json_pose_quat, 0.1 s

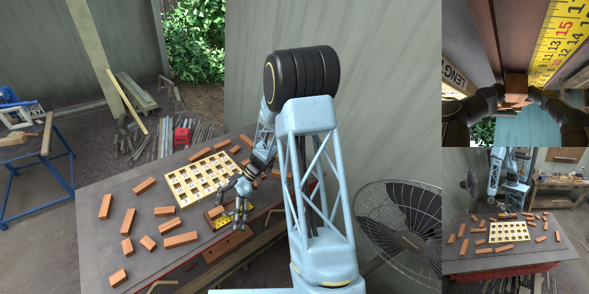R 503 188 62, -36 61 -71, -86 -51 0, 25, tips 0 -24 175, 30 117 163, 0 24 177, -30 118 163. Base. Camera 25 202 822, 76 -1 -65, -2 -100 0
{"arm": {"position": [0.503, 0.188, 0.062], "rotation": [0.189, -0.803, 0.458, 0.330], "gripper": 0.025, "thumb": [0.000, -0.024, 0.175], "index": [0.030, 0.117, 0.163], "middle": [0.000, 0.024, 0.177], "ring": [-0.030, 0.118, 0.163]}, "base": [0.000, 0.000, 0.000]}

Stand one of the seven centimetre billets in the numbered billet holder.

{"arm": {"position": [0.506, 0.190, 0.092], "rotation": [0.201, -0.820, 0.428, 0.323], "gripper": 0.010, "thumb": [0.000, 0.004, 0.162], "index": [0.030, 0.109, 0.169], "middle": [0.000, -0.020, 0.154], "ring": [-0.030, 0.110, 0.169]}}
